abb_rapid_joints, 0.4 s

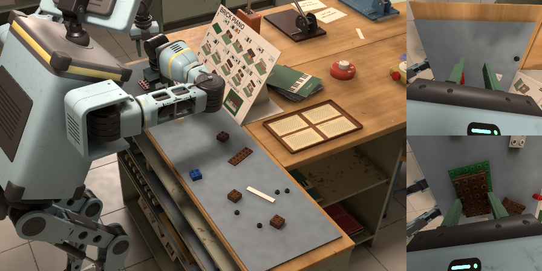R joints 115 10 -87 103 79 -89 9, 438 45 870, 10 8 -99, 99 -11 9, 57. L joints 125 53 -95 102 93 -88 -62, 520 290 896, 0 0 -100, 93 -36 0, 39. Torso joints 363. Base. Camera -414 -1357 1993, 46 62 -63, 80 -60 0
T_ROB_R: MoveAbsJ [114.5,9.8,-87.1,102.9,79.2,-89.0,8.9], vmax, fine, tool0;
T_ROB_R: g_MoveTo 56.5;
T_ROB_L: MoveAbsJ [125.1,53.3,-94.9,102.0,92.7,-88.4,-62.4], vmax, fine, tool0;
T_ROB_L: g_MoveTo 39.4;
Set_torso [363.1];
Set_base [0.0,0.0,0.0];

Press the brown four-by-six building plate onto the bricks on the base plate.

T_ROB_R: MoveAbsJ [114.2,9.5,-87.6,102.6,78.4,-88.9,9.4], vmax, fine, tool0;
T_ROB_R: g_MoveTo 46.9;
